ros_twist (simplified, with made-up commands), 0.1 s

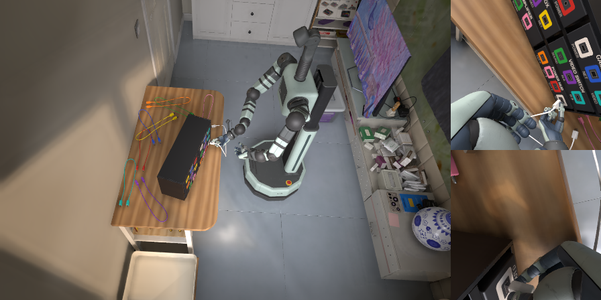R 557 153 45, 97 26 5, 5 1 -100, 1, tips 11 30 104, 13 49 106, 5 38 54, -8 36 48. L 416 306 219, 27 -95 -19, -43 -29 86, 24, tips 12 -21 104, 18 -58 106, 3 -57 105, -10 -58 102. Base. Camera 634 1269 1658, -8 -54 -83, -100 7 5

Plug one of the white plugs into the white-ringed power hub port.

right_twist: {linear: {x: 0.001, y: 0.001, z: -0.004}, angular: {x: 0.15, y: -0.06, z: 0.00}}
right_gripper: {position: 0.000}
right_thumb: {thumb_x: 0.000, thumb_y: 0.017, thumb_z: -0.011}
right_index: {index_x: 0.004, index_y: -0.016, index_z: -0.011}
right_middle: {middle_x: 0.000, middle_y: 0.000, middle_z: 0.000}
right_ring: {ring_x: 0.000, ring_y: 0.000, ring_z: 0.000}
left_twist: {linear: {x: 0.000, y: 0.000, z: 0.000}, angular: {x: 0.00, y: 0.00, z: 0.00}}
left_gripper: {position: 0.024}
left_thumb: {thumb_x: 0.000, thumb_y: 0.000, thumb_z: 0.000}
left_index: {index_x: 0.000, index_y: 0.000, index_z: 0.000}
left_middle: {middle_x: 0.000, middle_y: 0.000, middle_z: 0.000}
left_ring: {ring_x: 0.000, ring_y: 0.000, ring_z: 0.000}
cmd_vel: {linear: {x: 0.000, y: 0.000}, angular: {z: 0.00}}
